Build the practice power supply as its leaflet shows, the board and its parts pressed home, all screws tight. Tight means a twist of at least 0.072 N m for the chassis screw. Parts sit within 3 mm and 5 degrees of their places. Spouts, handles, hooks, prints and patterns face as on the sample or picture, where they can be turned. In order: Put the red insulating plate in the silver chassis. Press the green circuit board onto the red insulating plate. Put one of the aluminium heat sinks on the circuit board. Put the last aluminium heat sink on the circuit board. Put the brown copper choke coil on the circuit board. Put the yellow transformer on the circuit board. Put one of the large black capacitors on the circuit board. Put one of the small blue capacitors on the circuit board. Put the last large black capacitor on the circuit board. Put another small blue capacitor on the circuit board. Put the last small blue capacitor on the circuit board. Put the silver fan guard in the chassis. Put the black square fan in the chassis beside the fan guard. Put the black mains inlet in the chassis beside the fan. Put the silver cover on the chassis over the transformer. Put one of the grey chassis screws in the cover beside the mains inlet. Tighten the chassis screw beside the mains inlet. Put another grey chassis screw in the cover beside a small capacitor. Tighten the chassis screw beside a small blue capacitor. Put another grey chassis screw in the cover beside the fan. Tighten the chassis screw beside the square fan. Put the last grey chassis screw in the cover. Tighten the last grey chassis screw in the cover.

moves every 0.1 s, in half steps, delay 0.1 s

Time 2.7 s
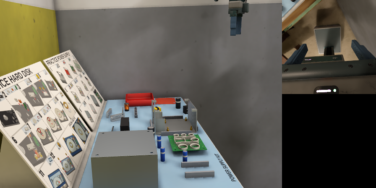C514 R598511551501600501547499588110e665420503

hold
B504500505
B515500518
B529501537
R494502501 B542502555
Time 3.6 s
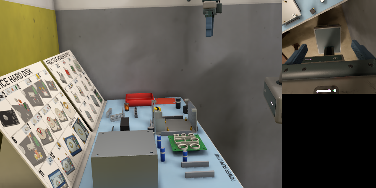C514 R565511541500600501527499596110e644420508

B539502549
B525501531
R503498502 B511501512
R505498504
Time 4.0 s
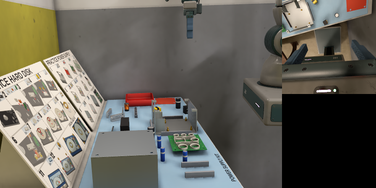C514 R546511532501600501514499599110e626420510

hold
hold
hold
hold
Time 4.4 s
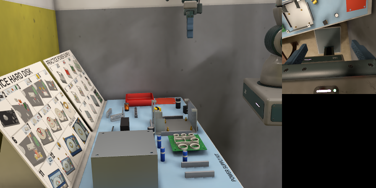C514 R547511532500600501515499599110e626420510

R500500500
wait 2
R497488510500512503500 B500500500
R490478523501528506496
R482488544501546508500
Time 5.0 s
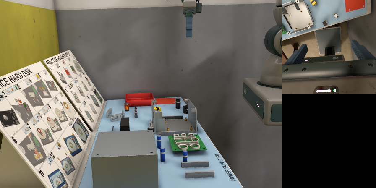C514 R546509534499600501520499598107e626420510

R475510563503558510492
R466532587507568510500
R463546602509574512491
R460556613510574510500
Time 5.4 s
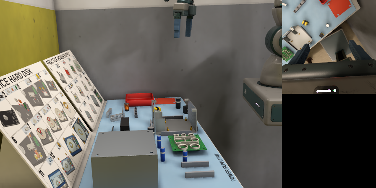C514 R541512548493600506560499580089e621420512

R459560617510574510490
R461564614514576508500
R465570609515576506491
R469584597516576505500
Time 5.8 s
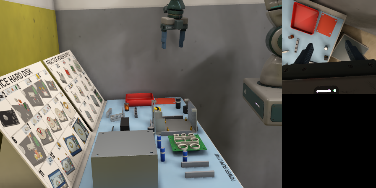C514 R533525572494598518593499537070e604424518

R473600585515572504490
R478612566512546501500
R483618552507520500500
R488624539
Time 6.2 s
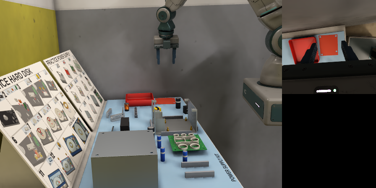C514 R528546588502596527600499497060e581434524

R489628527
R494620515
R497602508
R499574502
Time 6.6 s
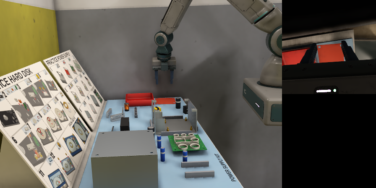C514 R527572594502596528600499496060e566448532

R500550500
R500524500
R500508500
hold
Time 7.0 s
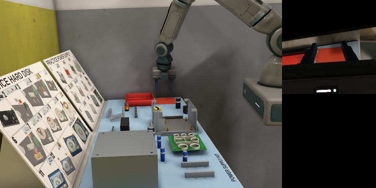C514 R527581594502596528600499496060e560454535

hold
R501514498
R501528498
R501532498
R500524500
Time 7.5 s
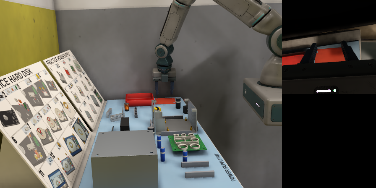C514 R527583593502596528600499496060e559456535

hold
R502504497
R504502488
R507502475
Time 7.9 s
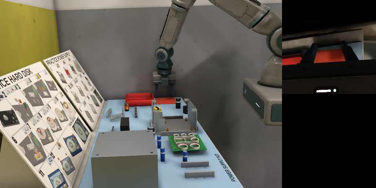C514 R527586593501596528600500497060e557458536

R507502468
R505502466
R507502468
R507502468
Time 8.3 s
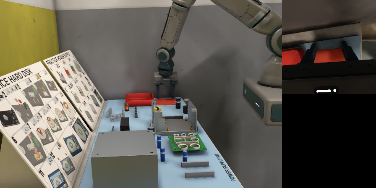C514 R528586588501596528600500497060e557457532

R507502468
R506502472
R503502482
R500500493497500500511
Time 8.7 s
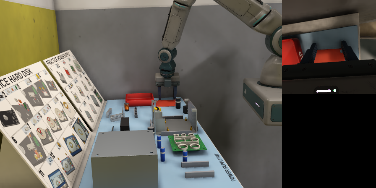C514 R529586583501596528600500497060e557455528

R500490500
R499480504493500500516
R500478503484502501500
R501482498474502501514
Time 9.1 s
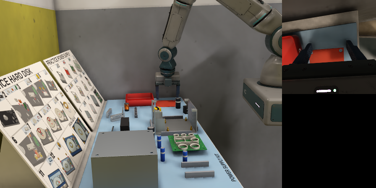C514 R529585581501597526600499497085e559453529

R501484496470500503500
R499484494472500501505
R499488494477500500500
R498492496484500501500
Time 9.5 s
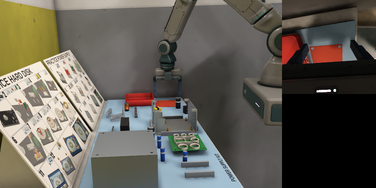C514 R529581581501600508600500496104e567450542

R498496499492500501500
hold
hold
hold
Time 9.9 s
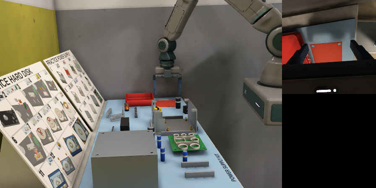C514 R529580581500600500600500496104e570450546

R500484497
R499466492
R497456468
R494460438
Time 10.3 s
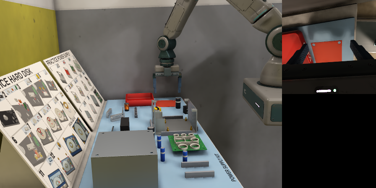C514 R529577580500600500600500496104e571448545

R489468412
R489478399
R488496406
R491510423
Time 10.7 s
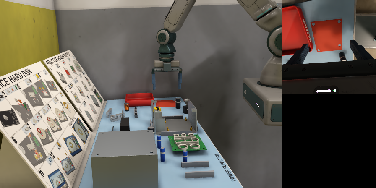C514 R527570564500600500600500496104e573442533

R494522455
R497526480
R500518497
hold
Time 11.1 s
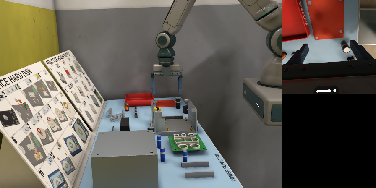C514 R526573553500600500600500496104e570442528

hold
hold
R500516500500498500500
R501534498
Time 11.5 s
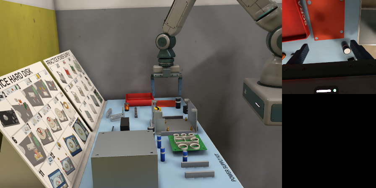C514 R525574553500600500600500496104e570443529

R500548500
R500550500
R502544501
R502532501
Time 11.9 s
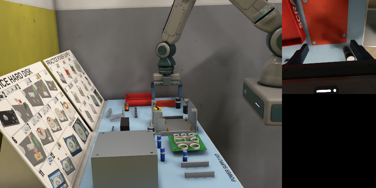C514 R526584552500600500600500497104e565448531

R500516500
hold
hold
R500502500500500500488
hold
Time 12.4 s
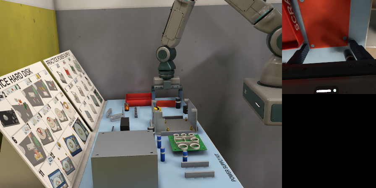C514 R526587553500600500600500497104e563451532

hold
hold
hold
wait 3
R500500500500500500495
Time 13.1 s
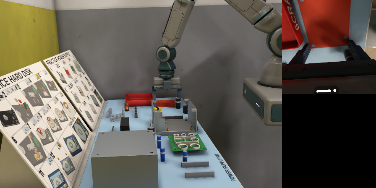C514 R526587553500600500600500497096e563451532

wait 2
R507496500e507496508
R512494501
R516496502
R514502501
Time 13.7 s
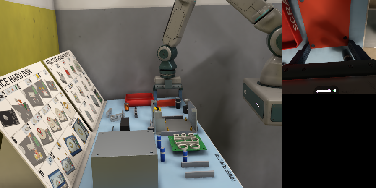C514 R527586553500600500600500497096e564450533

R509504502
hold
hold
hold
R500500500500500500510
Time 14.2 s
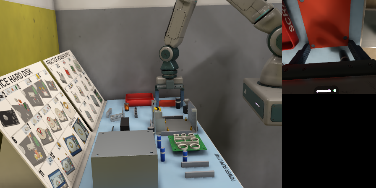C514 R529587553500600500600500497096e564449534

R500500500500500500508
hold
hold
R500488500
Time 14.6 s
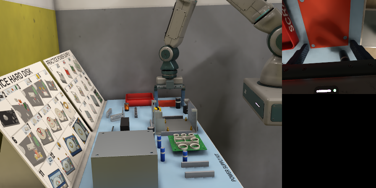C514 R529587553500600500600500497104e564449533

R501468498
R501442506
R501418518
R501428548
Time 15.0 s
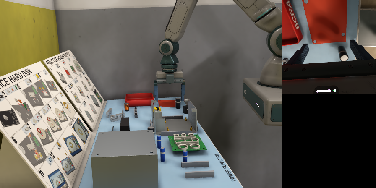C514 R529578554500600500600500497104e568445532

R501468591
R500508616
R501530611498498499500
R502536580500498500500
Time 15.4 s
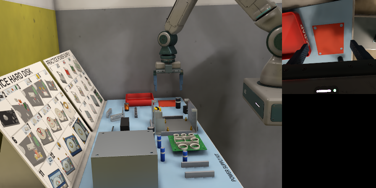C514 R529573572500600500600500497104e573444538

R501540541
R499532514
hold
R500502500
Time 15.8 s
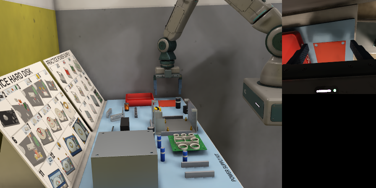C514 R530580581501600500600499498104e570450546

hold
hold
R500516500
R502530501
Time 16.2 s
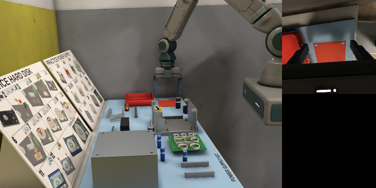C514 R530580581500600500600500498104e570450546

R502536501
R499528502
R500516500
hold
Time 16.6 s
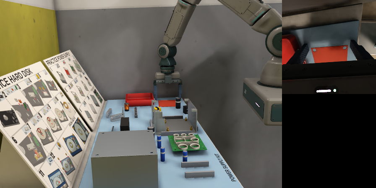C514 R530587581500600500600500498104e567454548

R500502500500500500488
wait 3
R502502501500500500495
hold
hold
R500480500
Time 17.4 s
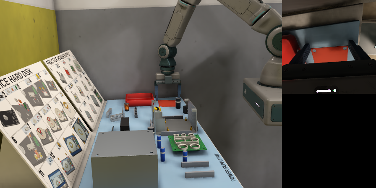C514 R530587581500600500600500498095e567455549

R498456499500498500500
R500434493500486500500
R500428483500472500500
R499438464500460500500
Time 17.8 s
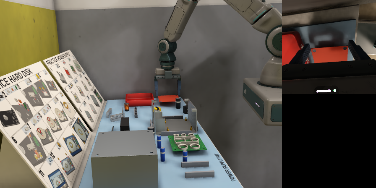C514 R530579580500600500600500502095e570450546

R499452449500452500500
R499468442500448500500e526472482
R497478445500446500500e522478487
R498484443498446499500
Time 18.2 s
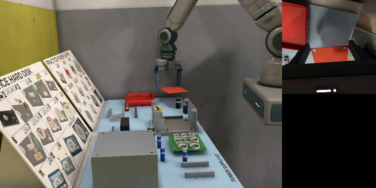C514 R529569571500600501594500534095e577442541

R498486436498446499500
R498486430500448500500
R498488426500448500500
R498490423500446500500
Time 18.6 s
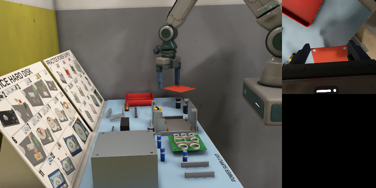C514 R529565558500600500574500567095e580438537

R499490422498446499500
R499490422498446499500
R498490423500448500500
R498490420500448500500
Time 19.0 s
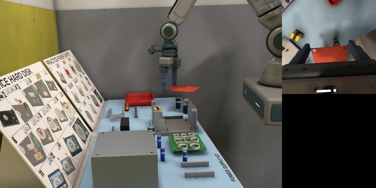C514 R528563542500600500543500590095e582435532

R498490420500448500500
R499490422498446499500
R498490423498446499500
R496490422500446500500
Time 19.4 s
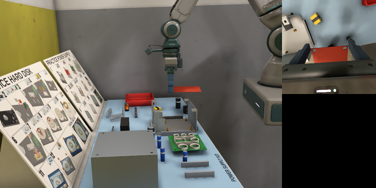C514 R527561525500600500506500600095e583434526

R498490420500448500500
R499490422500448500500
R498490423500448500500
R496490422499446502500
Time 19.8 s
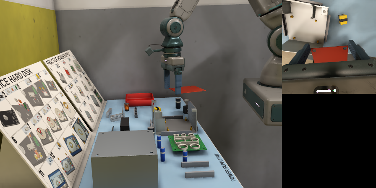C514 R527559509500600501468499595095e582433522

R498490420497446500500e490506490
R498490423498446499500e487508490
R498490426500448500500e484508488
R499494429500448500500
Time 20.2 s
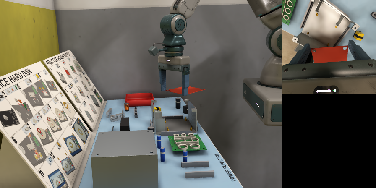C514 R526557493500600500434500575095e580434519

R498496433500446500500
R497500440500446500500
R499504444500446500500
R499514444500448500500
